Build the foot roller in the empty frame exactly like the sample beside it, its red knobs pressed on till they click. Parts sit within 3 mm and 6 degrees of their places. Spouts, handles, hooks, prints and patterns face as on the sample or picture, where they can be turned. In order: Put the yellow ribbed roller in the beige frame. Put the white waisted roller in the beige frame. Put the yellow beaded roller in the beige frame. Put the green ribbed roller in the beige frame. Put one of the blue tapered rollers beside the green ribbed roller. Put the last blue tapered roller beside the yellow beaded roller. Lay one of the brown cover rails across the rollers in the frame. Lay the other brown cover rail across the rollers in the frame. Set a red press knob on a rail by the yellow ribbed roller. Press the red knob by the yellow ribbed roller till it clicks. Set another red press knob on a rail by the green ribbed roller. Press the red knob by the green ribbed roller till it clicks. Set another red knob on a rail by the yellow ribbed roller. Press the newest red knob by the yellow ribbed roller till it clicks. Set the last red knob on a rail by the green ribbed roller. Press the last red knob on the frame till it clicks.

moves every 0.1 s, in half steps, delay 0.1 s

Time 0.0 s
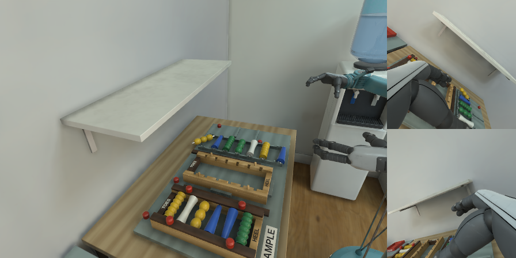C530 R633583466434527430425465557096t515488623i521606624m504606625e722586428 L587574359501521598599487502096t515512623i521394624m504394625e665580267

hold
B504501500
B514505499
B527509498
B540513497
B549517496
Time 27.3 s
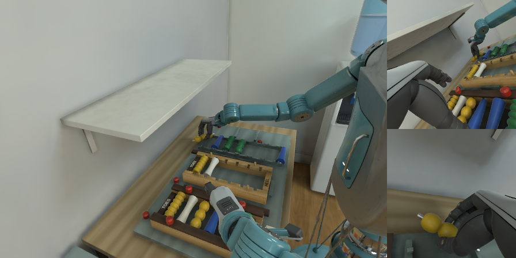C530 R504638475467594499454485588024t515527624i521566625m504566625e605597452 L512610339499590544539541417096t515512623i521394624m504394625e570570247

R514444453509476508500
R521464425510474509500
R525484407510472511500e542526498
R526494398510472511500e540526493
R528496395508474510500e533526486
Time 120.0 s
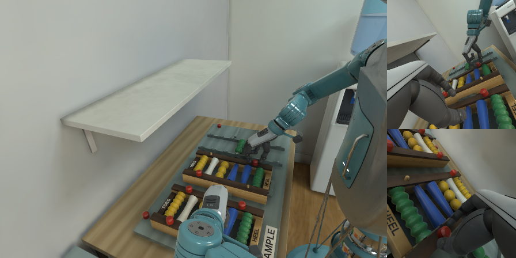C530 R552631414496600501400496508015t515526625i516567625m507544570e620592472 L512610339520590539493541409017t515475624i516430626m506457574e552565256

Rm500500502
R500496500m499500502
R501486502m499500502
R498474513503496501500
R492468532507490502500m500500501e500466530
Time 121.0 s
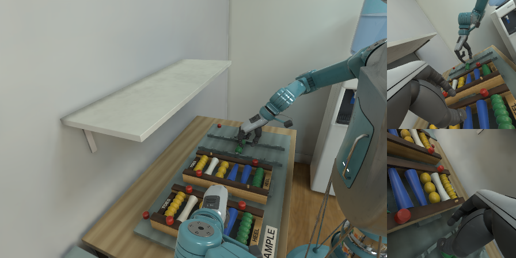C530 R547625435492599511401493491016t515525624i515569626m506543574e625580483 L512610339520590539493541409017t515475624i516430626m506457574e552565256

R474500608516478503500
R472500609516480503500
R471500607515480506500
R473502606515478506500
R473502606516478505500e507462514
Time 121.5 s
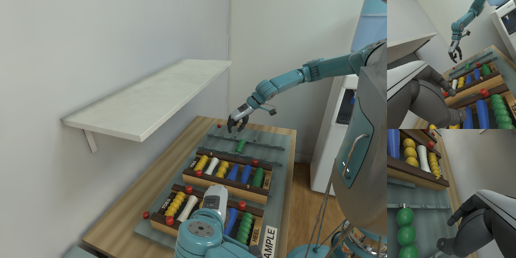C530 R540625464485596522405492471016t515525624i515569626m506543574e634569491 L512610339520590539493541409017t515475624i516430626m506457574e552565256

R473500606516478505500e498464511
R474500608516478503500e492472507
R474502608516478503500
R474500608516478505500
R475506600515480506500
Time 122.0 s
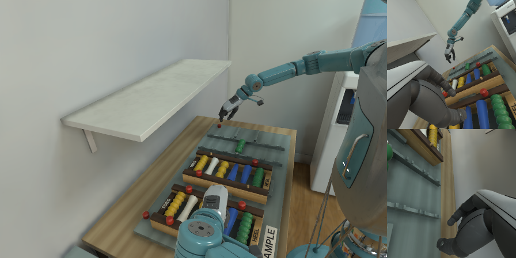C530 R533625490478593531412494454016t515525624i515569626m506543574e633562493 L512610339520590539493541409017t515475624i516430626m506457574e552565256

R479518587514482504500
R483538563510486503500
R491558535507492502500
R496562514504496501500
R499548504
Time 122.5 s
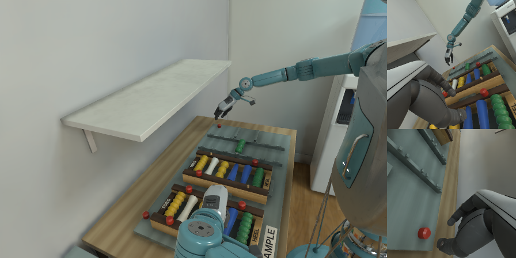C530 R528634510470588536419496441016t515525624i515569626m506543574e625567489 L512610339520590539493541409017t515475624i516430626m506457574e552565256

R501528502
R500512500
hold
hold
R500504500
R501510502
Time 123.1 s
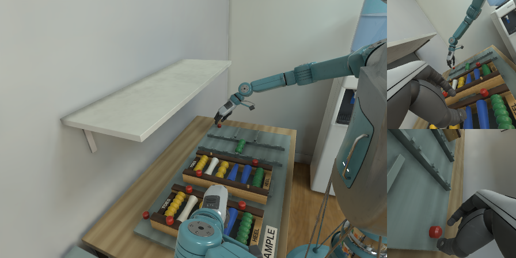C530 R528639510470588536419497441016t515525624i515569626m506543574e623572487 L512610339520590539493541409017t515475624i516430626m506457574e552565256

R500518500
R498522501
R498520501
R501516502
hold
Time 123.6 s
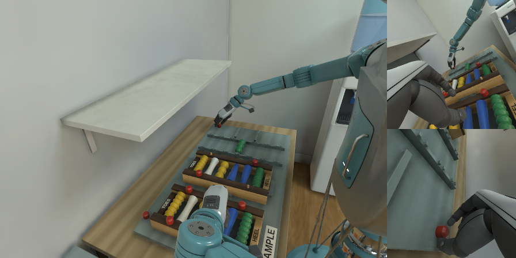C530 R528643511470588536419497441016t515525624i515569626m506543574e621574485 L512610339520590539493541409017t515475624i516430626m506457574e552565256

hold
hold
Rt500504500i500494500
hold
Rt500504500i500493499
Rt500504500i501493499
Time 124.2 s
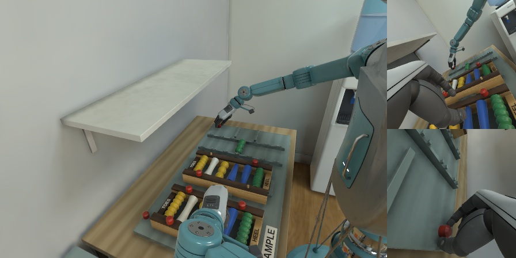C530 R528644511470588536419497441012t515527624i515565626m506543574e621575484 L512610339520590539493541409017t515475624i516430626m506457574e552565256

Rt500499500i500498500
Rt501504499i501496499
Rt501509498i501492498m500500497
Rt501512497i502489497
R499496498m500500497
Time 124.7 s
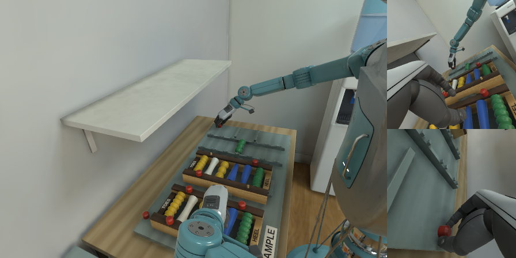C530 R528644511470588536419497441009t515528624i516562625m506543574e621575484 L512610339520590539493541409017t515475624i516430626m506457574e552565256

R499488498t501512497i502488496m500500497
R499472498500498500500m500500497
R501452496500494500500m500500497
R497444480500492500500m500500497e516464522
R492448458500486500500
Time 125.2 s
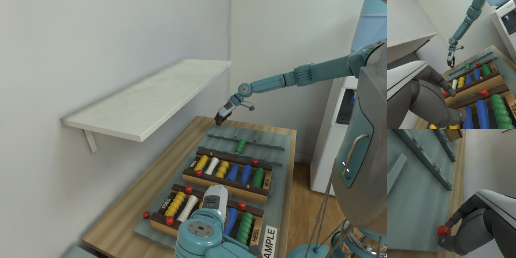C530 R528638510469588536421497439008t515529624i516561625m506544568e623572487 L512610339520590539493541409017t515475624i516430626m506457574e552565256

R487464432499484498500m500500497
R483478413499482498500
R479488402500482500500
R478490398498482501500i501489497m500501498e484494497
R479492397498482501500e477492495
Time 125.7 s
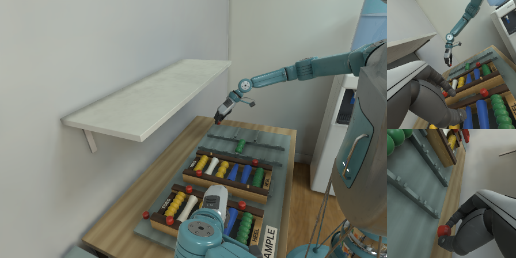C530 R524630492465588532430498429008t515529624i516561625m506544564e624567489 L512610339520590539493541409017t515475624i516430626m506457574e552565256

R479492397500482500500
R479490397500482500500
R479492397500480500500
R478490398498480501500
R479492397498482501500
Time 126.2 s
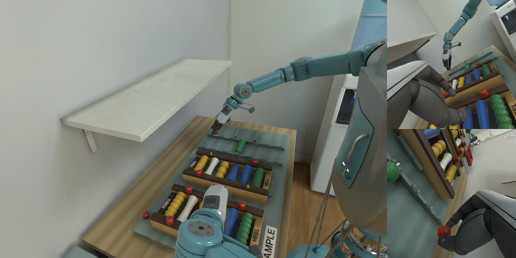C530 R518627464460588525443497418008t515530624i515561626m506545563e616566486 L512610339520590539493541409017t515475624i516430626m506457574e552565256

R480492399500482500500e456498475
R481494403500482500500
R482498415500486500500
R486510435500488500500
R493514460
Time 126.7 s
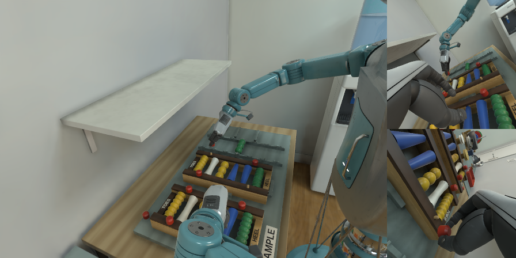C530 R512626438456588518457497410008t515530624i515561626m506545563e605567479 L512610339520590539493541409017t515475624i516430626m506457574e552565256

R498516482
R498512494
hold
hold
hold
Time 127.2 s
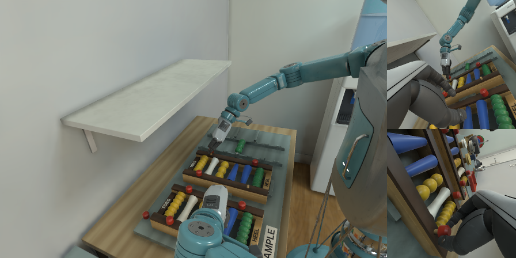C530 R511629432456588517459497409008t515530624i515561626m506545563e603569476 L512610339520590539493541409017t515475624i516430626m506457574e552565256

R501502502
hold
R498506501
R497508499
R499510498
R500512500
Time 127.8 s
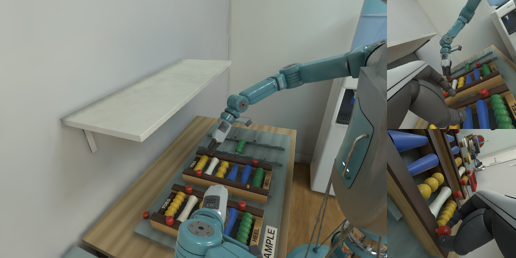C530 R511630432456588517459497409008t515530624i515561626m506545563e602570476 L512610339520590539493541409017t515475624i516430626m506457574e552565256

R500510500
R500506500t501509498i501491498
Rt500503499i500497499
Rt500499500i500501500
Rt500499500
Rt500498500i500502500
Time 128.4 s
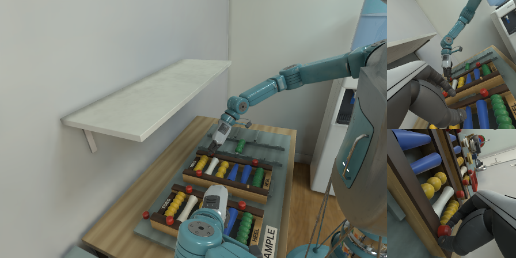C530 R511632432456588517459497409011t515528624i515563626m506545563e602571475 L512610339520590539493541409017t515475624i516430626m506457574e552565256

Rt500498500i500502500
Rt500495500i500506500m500500502
Rt500497500m500498504
Rt500499500i500503499m500499507
Rt500501500m500500506
Rm500500505
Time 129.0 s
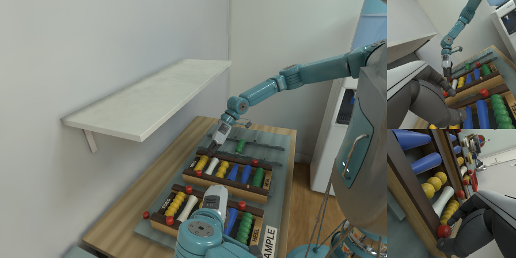C530 R511632432456588517459497409017t515524624i515568625m506543568e602571475 L512610339520590539493541409017t515475624i516430626m506457574e552565256

R498492501498500494500m500500505
R496482499494500487500m500500502
R492474494490500478500m500500502
R491472486487498468500
R487480481485498467500
